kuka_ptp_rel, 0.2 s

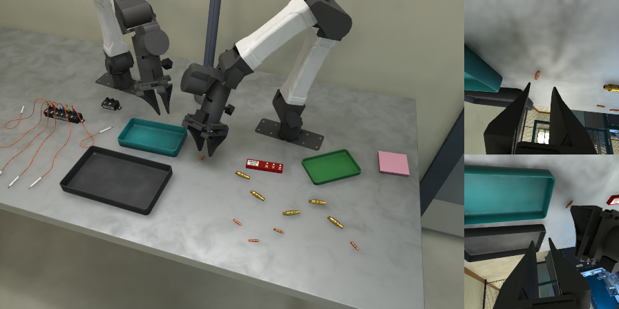R joints 58 -2 108 45 98 30, 245 -5 127, 38 34 -86, -46 88 14, 22. L joints 52 -18 143 26 112 36, 250 121 33, 57 -12 -81, 19 98 -1, 34. Camera 861 480 763, -62 -29 -73, -42 91 0

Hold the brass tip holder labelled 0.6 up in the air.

L: PTP_REL {A1 -5.52, A2 -1.49, A3 -4.49, A4 8.62, A5 0.86, A6 7.05}
